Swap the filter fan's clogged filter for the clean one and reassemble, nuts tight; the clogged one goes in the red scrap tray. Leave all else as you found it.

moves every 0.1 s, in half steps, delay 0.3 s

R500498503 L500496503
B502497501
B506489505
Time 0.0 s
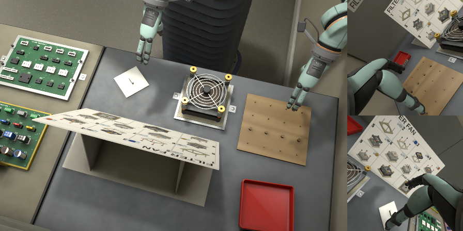C567 R485687378500600500457500410081t513490603i518589604m503590605e453593437 L580696350500600500543500590081t513510603i518411604m503411605e632685421

B511478510
B516468514
B521459518
B525452521
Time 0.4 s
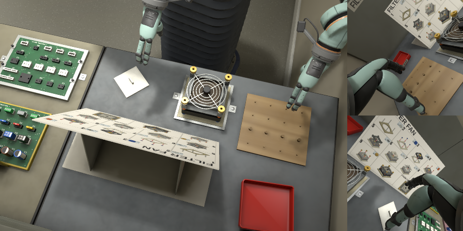C567 R484686378499600500458500409081t513490603i518589604m503590605e451593436 L580696350499600501542500591081t513510603i518411604m503411605e630685422

B528447523
B529445525
B529444525
B528446524
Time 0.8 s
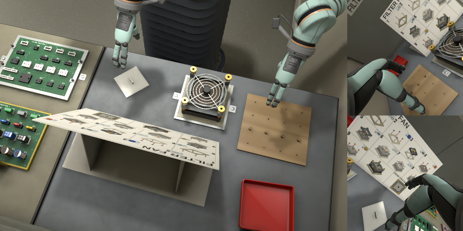C567 R467687374500600500463500407081t513490603i518589604m503590605e434593431 L564696352500600500537500593081t513510603i518411604m503411605e614685426

B526450523
B524455520
R503496503 B520462516
B514472512
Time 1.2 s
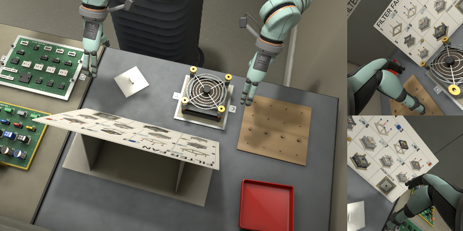C567 R448687368500600500470500405081t513490603i518589604m503590605e411593423 L547696354500600501530499595081t513510603i518411604m503411605e590685432

B509483508
B504493504
hold
hold
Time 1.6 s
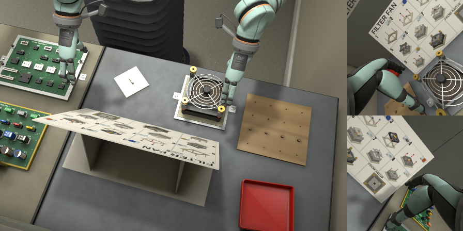C567 R435687364501600500474500403081t513490603i518589604m503590605e396593416 L535696354500600501526499597081t513510603i518411604m503411605e574685434

hold
hold
hold
hold
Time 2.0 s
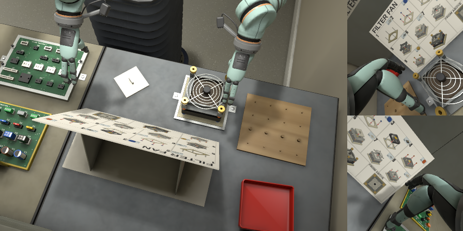C567 R437686364500600500475500403081t513490603i518589604m503590605e394593415 L537696354499600500525500597081t513510603i518411604m503411605e573685435

hold
hold
L501496504
R497484503e497492500 L497484503e534448503
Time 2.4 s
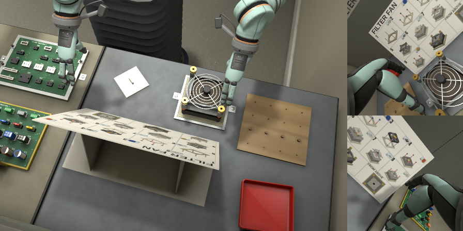C567 R436687363500600500475500403081t513490603i518589604m503590605e394593415 L535696354500600500525500597081t513510603i518411604m503411605e572685434

R497468503e495478504 L496466501e562390505
R498454504e498466504 L498452504e561364504
R497452505e498462504 L500450506e548362501
R497454503e497464503 L500452503e534368497
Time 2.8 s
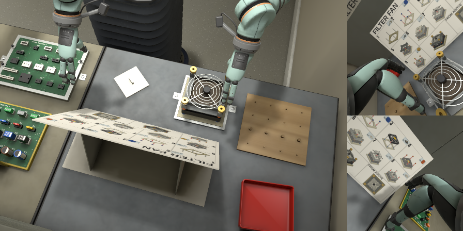C567 R436684363500600500475500403081t513490603i518589604m503590605e394592415 L536694354500600500525500597081t513510603i518411604m503411605e576681434

R498466501e499472498 L498464501e525386495
R497484500 L498482501e517412496
Le509450495
R498500501 L498498501
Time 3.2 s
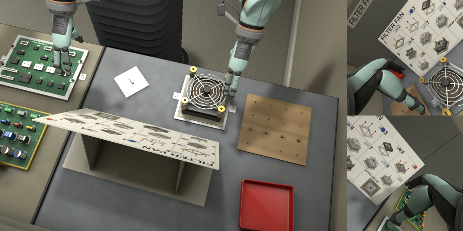C567 R436674364500600500475500403081t513490603i518589604m503590605e393583416 L536684354500600500525500597081t513510603i518411604m503411605e587650434

hold
hold
hold
hold
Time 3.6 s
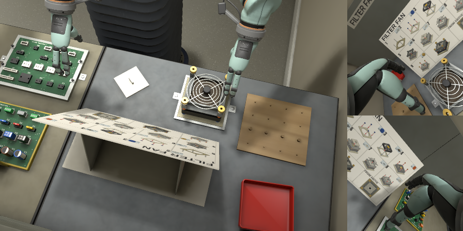C567 R436674363500600500475500403081t513490603i518589604m503590605e393582416 L536683354500600501525499597081t513510603i518411604m503411605e589638434

Li501500500
Lm501500500
Li502500500m502500500
hold
hold
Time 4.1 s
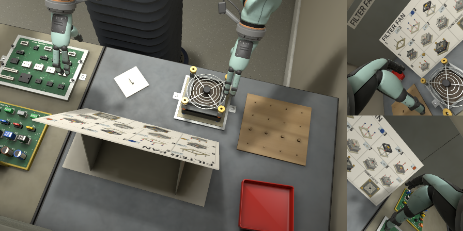C567 R436674363500600500475500403081t513490603i518589604m503590605e393582416 L536683354500600500525500597081t513510603i518411604m503411605e589638434

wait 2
L488506513500542500500t500499500i500503501m500501500
L478516524500584500500t500494501i500509501m500507500
L475520526500600500500t500489501i500514501m500512500e495522497
L475522526500604500500t500485501i500512500m500512500e483542480
L472522526498606501500t500487500i500510500m500512500e476542465
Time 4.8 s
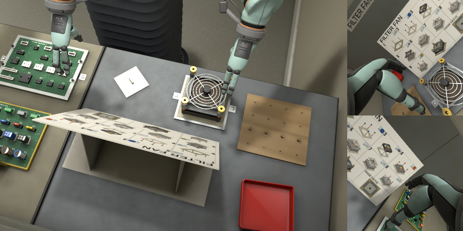C567 R436674363500600500475500403081t513490603i518589604m503590605e393582416 L535684355500600501537499593081t513510603i520412604m505411605e589638434

L471520527498608501500t500489500i500511500m500512500e467540452
L469520529500610500500t500488500i500511500m500512500
L469520529500608500500t500487500i500511500m500512500
L472520529500608500500t500496500i500502500m500502500
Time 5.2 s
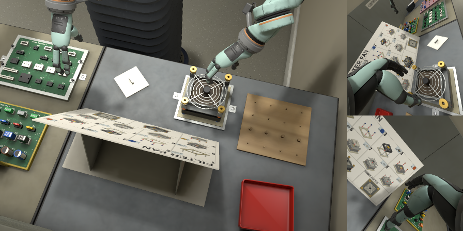C567 R436674363500600500475500403081t513490603i518589604m503590605e393582416 L530690360501600500592499540058t513496605i520427605m505424605e586644431

L472520529502608499500t501482496i499509498m500509498
L472522529502608499500t500498500i500503500m500504500
L472522529502608499500t500498500m500505500
L472520529502606499500t501488497i500507499m500507498
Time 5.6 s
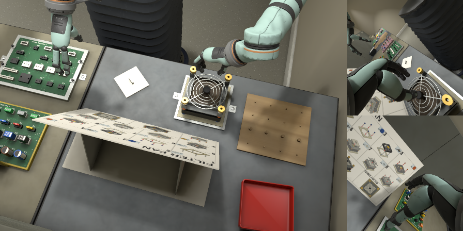C567 R436674363500600500475500403081t513490603i518589604m503590605e393582416 L523695366500600499592500460033t513483605i520439606m505437605e578650418

L472520526499604498500t500501500i501500500m500501500e452494449
L474520525499598498500i500499500e459478451
L478516524500584500500t499508502e467470457
L487506516500550500500m500498501e479480475
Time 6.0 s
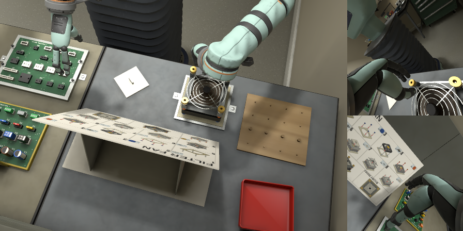C567 R436674363500600500475500403081t513490603i518589604m503590605e393582416 L518701372499600500532501405021t513476604i520443605m505443605e567651405

hold
hold
hold
hold
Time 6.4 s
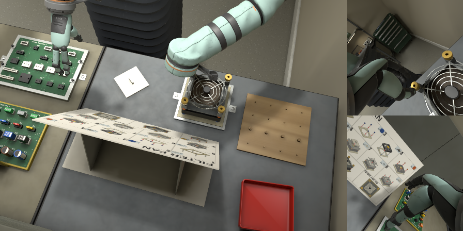C567 R436674363500600500475500403081t513490603i518589604m503590605e393582416 L513705376500600500473500404024t513479604i520442605m505442605e560646396

hold
hold
L497494505
hold
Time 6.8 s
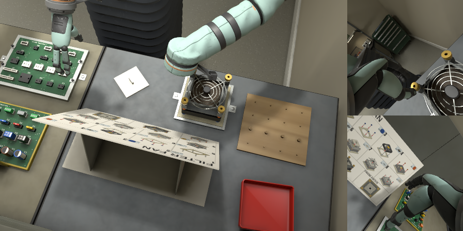C567 R436674363500600500475500403081t513490603i518589604m503590605e393582416 L513705376500600500473500404026t513480605i520442605m505442605e560646396

hold
hold
L498510501
L498522501
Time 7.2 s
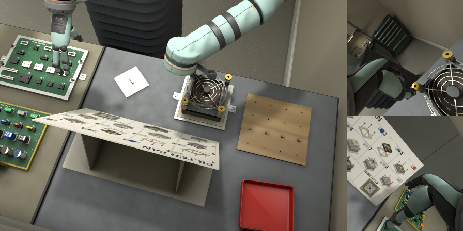C567 R436674363500600500475500403081t513490603i518589604m503590605e393582416 L513704376500600500473500404026t513480605i520442605m505442605e560646396

L500524503
L500520503
L498510504500502500500
hold
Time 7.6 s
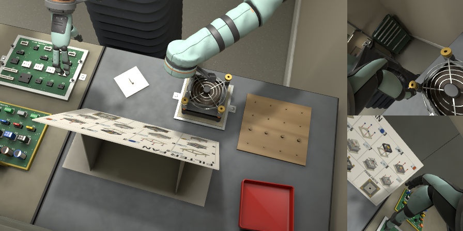C567 R436674363500600500475500403081t513490603i518589604m503590605e393582416 L513708376500600500473500404026t513480605i520442605m505442605e559648397

hold
Lt500496500i500502500m500503500
Lt500494500i500505500m500505500
Lt500494500m500506500
Lt500499500i500505500m500506500
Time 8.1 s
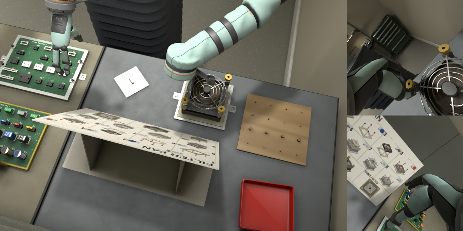C567 R436674363500600500475500403081t513490603i518589604m503590605e393582416 L513710376500600500472500404025t513480605i520442605m505442605e559650397

Li500505500m500506500
Li500505500m500506500
Lt501495499i500501500m500501499
Lt501489498i499502499m500502498
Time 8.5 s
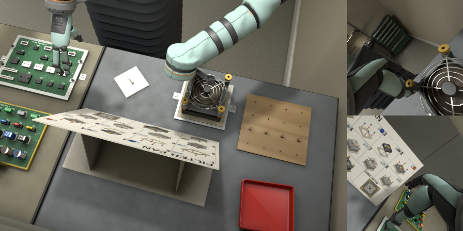C567 R436674363500600500475500403081t513490603i518589604m503590605e393582416 L513710376500600500472500404017t512477605i520447605m505448606e559650397

Lt502484495i499504498m500504497
Lt502484495i499505498m500506497
Lt502484495i499507498m499507497
Lt501486496
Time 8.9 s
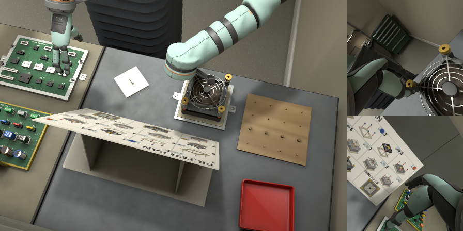C567 R436674363500600500475500403081t513490603i518589604m503590605e393582416 L513710376500600500472500404014t512476605i520449606m505450605e559650397

hold
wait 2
L498496501499452498500
L500498503499406498500
L500498503500390500500
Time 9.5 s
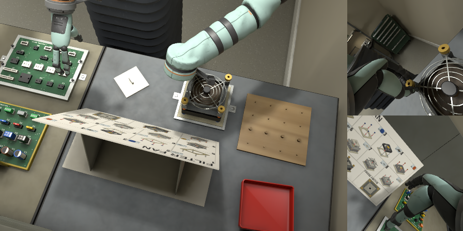C567 R436674363500600500475500403081t513490603i518589604m503590605e393582416 L513710376500600500472500404013t512475605i520449605m505450605e559650397

L500496503500388500500
L500496503500388500500t503485496e556506563
L500498503498390501500
L500498503498390501500
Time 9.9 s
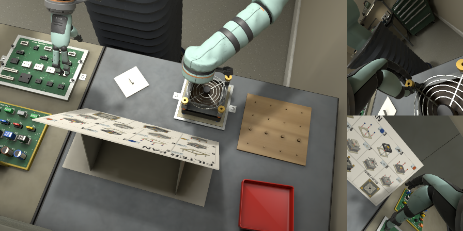C567 R436674363500600500475500403081t513490603i518589604m503590605e393582416 L513710376501600500528500404013t511475605i520449605m505450605e565651403

L500496503498388501500
L500498503498388501500
L500498503498388501500e538480564
L500498503500388500500e528488555
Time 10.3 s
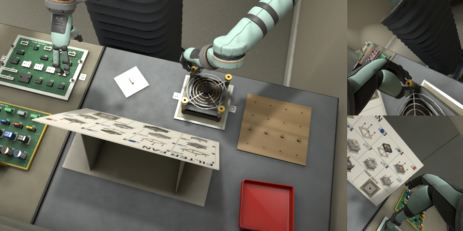C567 R436674363500600500475500403081t513490603i518589604m503590605e393582416 L513710376501600501590500456013t511475605i520449605m505450605e577651417

L497498505500390500500e514518554
L495498507498392501500t504486496i499508497
L497496505497390503500
L498496504497388500500e446622553
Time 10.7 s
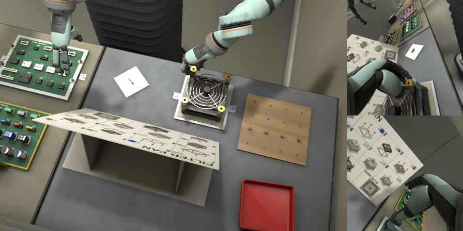C567 R436674364500600500475500403081t513490603i518589604m503590605e393582416 L513710376501600501592499539013t512474605i520448606m505449605e586646431

L497496503499386498500
L497496503497386500500
L497496503497386500500t502490497i498506498m500506498
L497496500499388498500t500496499i499502499m500502499
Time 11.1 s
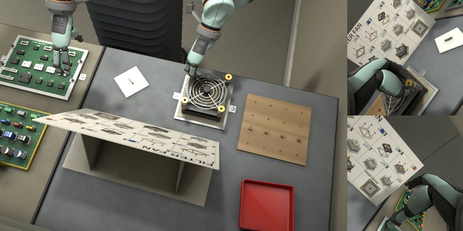C567 R437674363500600500475500403081t513490603i518589604m503590605e393582416 L513710376500600501534499594012t512474605i521449605m505449605e580665443

L496496501500404497500t499500500i500499500m500499500
L497496503500482497500t500500499i501498500m500498500
L498496501497564497500t501501500i501498500m500498500
L503496503499602498500t501502500i500497500m500498500
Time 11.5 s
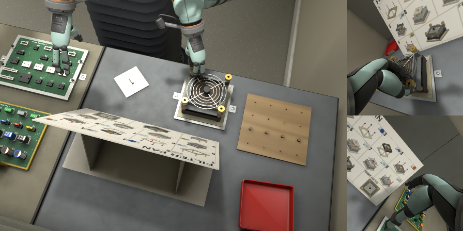C567 R436674364500600500475500403081t513490603i518589604m503590605e393582416 L513710376498600500451499587013t512475605i520449605m505450605e551691448

L504498505500612500500t500503500i500496500m500496500
L500496503501614502500t500503500m500497500
L495496504501612502500t500502500
L493494504501612502500t501500500
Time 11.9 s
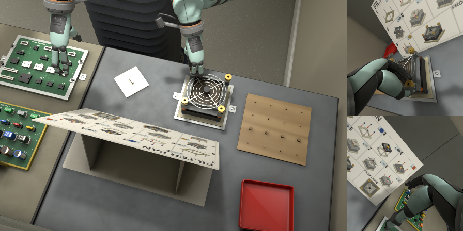C567 R436674363500600500475500403081t513490603i518589604m503590605e393582416 L513710376500600500475500597018t512477605i521446605m504447606e563684446

L494494502501612502500t500499500i499500500m501499500
L502494499500608503500e517400436
L505494496500604503500
L502494499500608503500
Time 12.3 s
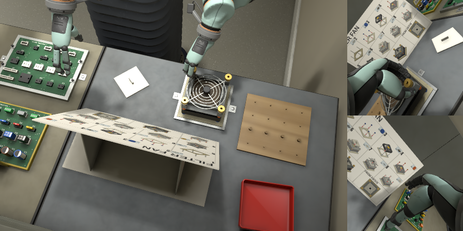C567 R436674363500600500475500403081t513490603i518589604m503590605e393582416 L513711376501600501557499582023t512479605i521443605m504444606e584655438

L496494501500612503500
L494494502500612503500
L494494502501612502500
L494494502500614500500
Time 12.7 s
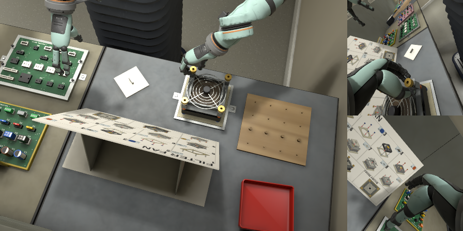C567 R436674363500600500475500403081t513490603i518589604m503590605e393582416 L514711376501600501599499516023t512478605i520443605m505443606e585643426

L496496501500614500500
L497496503502612499500
L497496503500612497500t500497500i500502500m500503500
L497496503499614498500t500494500i500505500m500506500
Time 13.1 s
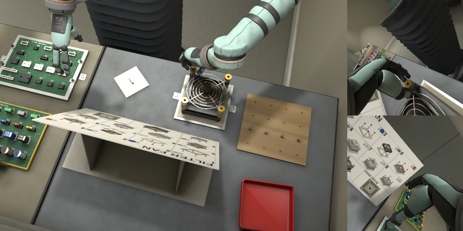C567 R436674363500600500475500403081t513490603i518589604m503590605e393582416 L513710376500600500577500436023t512478605i520443605m505443606e575648412

L497494503500608500500t500494500
L496494501500570500500t500499500i500505500m500506500
L496496501499528498500i500505500m500501499
Lt499500499i500505500
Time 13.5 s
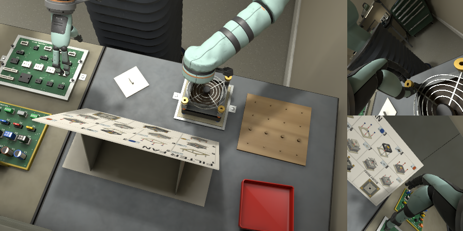C567 R436674363500600500475500403081t513490603i518589604m503590605e393582416 L513710376500600500504500400019t513476605i520445605m505445606e563649400

Lt500492498i500501499m500504498
L497498503500496500500t500486496i499503498m500507498
L497498503500458500500
L497498503500414500500i499504499e533510530
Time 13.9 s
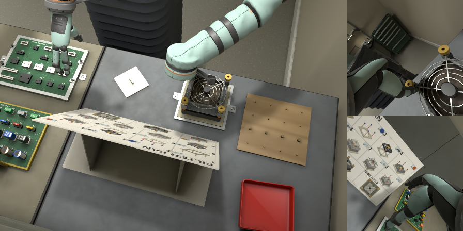C567 R436674364500600500475500403081t513490603i518589604m503590605e393582416 L513710376500600500473500404016t514477605i520449606m506448606e559648396

L498496504500396500500
L498496504500392500500t501487497m499507497
L497498503498390501500t501486496i499505498m499508497
L497498503498388501500t502484495i499506498
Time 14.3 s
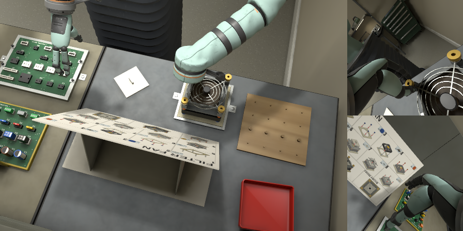C567 R436674363500600500475500403081t513490603i518589604m503590605e393582416 L513710376500600500506500400014t513474605i520449605m506448606e562649400

L497496503498390501500
L498496501498390501500
L498498501500390500500
L498498501500390500500e539474559
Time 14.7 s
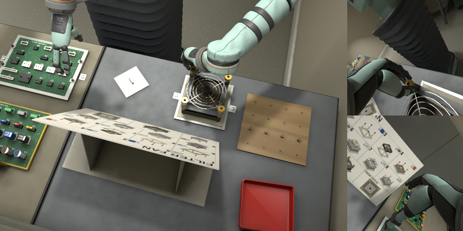C567 R436674363500600500475500403081t513490603i518589604m503590605e393582416 L513710376501600500578500438013t513474605i520450605m506448606e575649412

L500498503498392501500
L497498505498396501500e516522557
L497498505498396501500e498574567
L498498501497392500500
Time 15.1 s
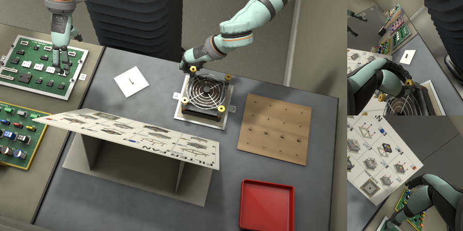C567 R436674364500600500475500403081t513490603i518589604m503590605e393582416 L513710376501600501599499517013t514474605i520449605m506448606e585643426

L498496501499388498500m499509496
L498496501499386498500e426630539
L498498501499386498500
L498496501499388498500t502487496i499505498m500508497
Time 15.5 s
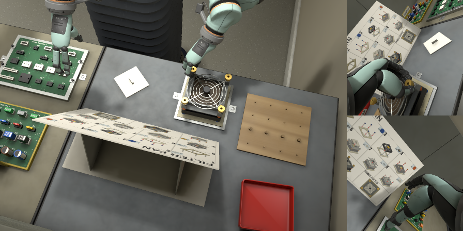C567 R436674363500600500475500403081t513490603i518589604m503590605e393582416 L513710376500600501556499583013t513474605i520450605m505448606e585655438

L500496500499388496500t501495499i499502499m500503499
L498496501499396496500t499500500i500499500m500499500
L497496505500466497500t499500500m500498500
L497496503500554497500t500501499i500498500m500497500
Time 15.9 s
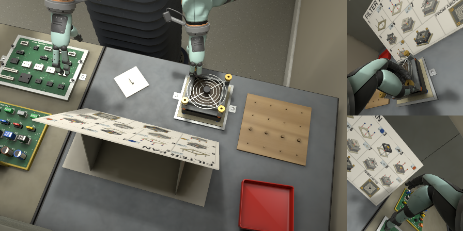C567 R436674363500600500475500403081t513490603i518589604m503590605e393582416 L513710376498600500474499597013t514474605i520449605m505449606e564682445

L500498503500598497500t500502500i500498500m500498500
L502498506502610499500t500504500i500496500m500497500
L501498504503614500500
L497496503501614502500t500502500m500498500
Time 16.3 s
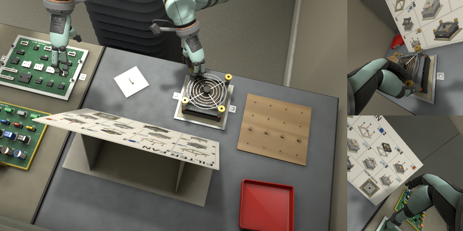C567 R436674363500600500475500403081t513490603i518589604m503590605e393582416 L513710375499600499453500588016t513476605i520448605m505446606e553689447

L494496502500614500500
L494496502500612500500t500499500
L498494501501608502500
L504494499500602503500m501500499e499434443
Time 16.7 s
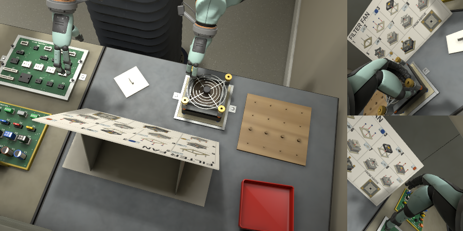C567 R437674363500600500475500403081t513490603i518589604m503590605e393582416 L513710376500600501534499594023t513479605i520444605m505443606e581662441

L505496496500602503500
L499496498501608502500
L494494502501612502500
L493494504501614502500
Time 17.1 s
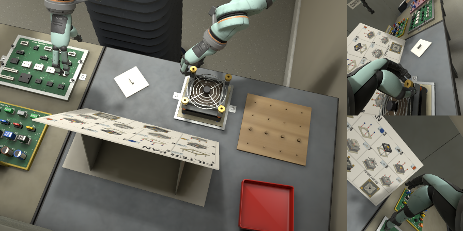C567 R436674363500600500475500403081t513490603i518589604m503590605e393582416 L513710376501600500592499540023t513478605i520444605m505443606e586640428

L494494502501614502500
L494494502500614500500
L495496504500614500500
L497496503500614500500t499499500
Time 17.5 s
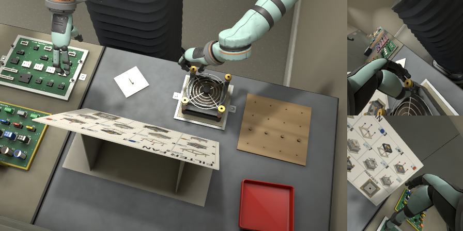C567 R436674363500600500475500403081t513490603i518589604m503590605e393582416 L514710376500600500592500460022t513478605i520444605m506443605e579646417

L497496503499614498500t499494500i500505500m500505500
L497496503500614497500
L496496501502586499500t500499499i500505500
L496496501500540500500t500500499i499505500m500505500
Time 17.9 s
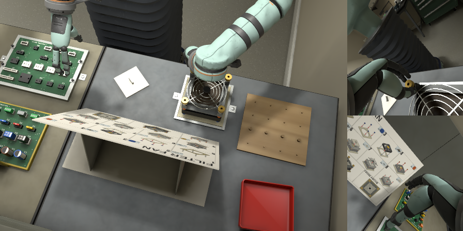C567 R436674363500600500475500403081t513490603i518589604m503590605e393582416 L513710376499600500531500405022t513478605i520444605m506443605e567648403

Li500505500m499500500
L497496503t500493499i499502499m500501499
Lt500487497i499503498m500503498
L496496501500472500500t501484496i498504498m500505498
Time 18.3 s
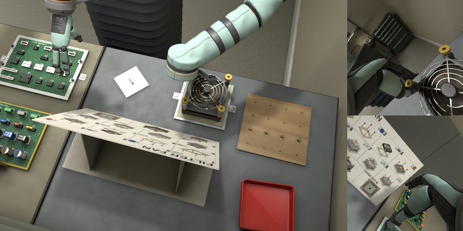C567 R436674363500600500475500403081t513490603i518589604m503590605e393582416 L513710376500600500474500403016t513476605i521449606m506447605e559648396

R497498503 L497496503500428500500t501486496i499505498
L498496504500400500500i499506498
L498496504500392500500t501490497i499506498m500504498e548510548
L498496504500390500500
